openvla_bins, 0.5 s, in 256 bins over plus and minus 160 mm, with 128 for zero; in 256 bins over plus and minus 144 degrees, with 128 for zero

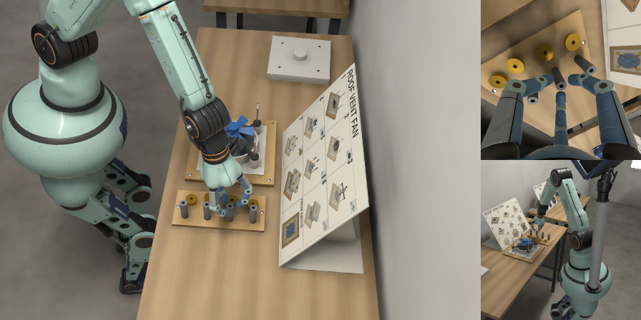R -26 104 1220, 17 75 64, 50 49 -71, 28, tips 0 -22 147, 19 11 146, -18 11 146. Base. Camera 1071, 1 -64 -77

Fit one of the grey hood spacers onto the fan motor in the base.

128 130 130 128 128 128 46 128 133 127 124 126 128 132 126 128 128 128 128
